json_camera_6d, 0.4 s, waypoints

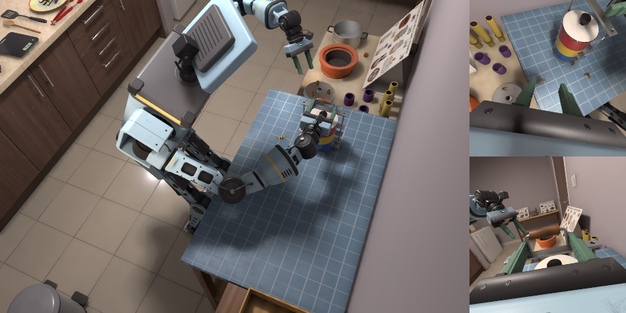R 345 -196 1499, 42 -77 48, 90 31 -29, 77. L 303 -374 1657, 37 87 33, -86 45 -23, 46. Base. Camera 1376, -9 -57 -82
{"right": {"position": [0.345, -0.196, 1.499], "rotation": [-0.077, -0.554, -0.829, 0.903, 0.313, -0.294], "gripper": 0.077}, "left": {"position": [0.303, -0.374, 1.657], "rotation": [0.345, 0.199, -0.917, -0.862, 0.455, -0.226], "gripper": 0.046}, "base": [0.000, 0.000, 0.000]}

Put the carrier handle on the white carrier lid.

{"right": {"position": [0.346, -0.195, 1.501], "rotation": [-0.085, -0.551, -0.830, 0.903, 0.310, -0.298], "gripper": 0.067}, "left": {"position": [0.302, -0.374, 1.657], "rotation": [0.345, 0.199, -0.917, -0.862, 0.455, -0.226], "gripper": 0.045}, "base": [0.000, 0.000, 0.000]}
